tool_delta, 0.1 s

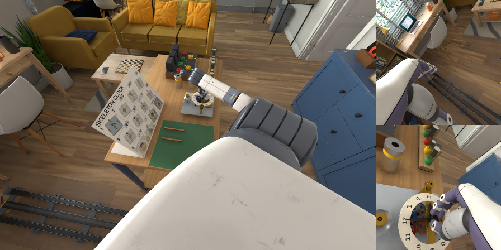R 94 623 663, 0 100 1, 60 0 80, 6, tips 15 35 124, 24 56 125, 6 57 125, -10 41 61, -21 40 55. L -477 244 114, 0 100 0, 78 0 -62, 96, tips 15 12 123, 21 -106 124, 4 -106 125, -13 -107 122, -28 -104 102. Base. Head -52 55. Camera 737, 0 82 57, 100 0 0

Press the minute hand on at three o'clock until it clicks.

R500500502500500500501t500499500i500501500m500501500r500500500l500500500 L500500500
